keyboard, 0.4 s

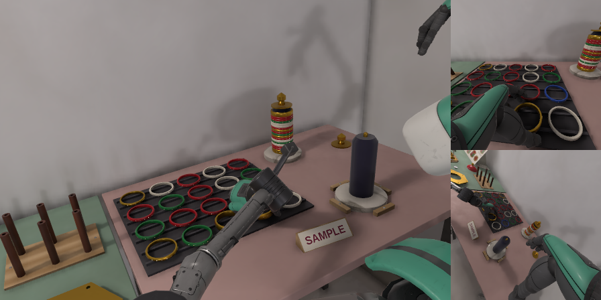R 447 142 713, 1 100 0, -81 1 58, 96, tips 15 -12 123, 21 106 124, 4 106 125, -13 107 122, -28 104 102. L 40 476 718, 31 82 48, 78 7 -62, 81, tips 16 0 125, 24 -97 125, 4 -94 125, -10 -41 66, -21 -39 59. Base. Camera 507, -4 41 91, 100 9 0

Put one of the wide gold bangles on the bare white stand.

L> x29 thumb 1 -9 1 middle 0 5 0
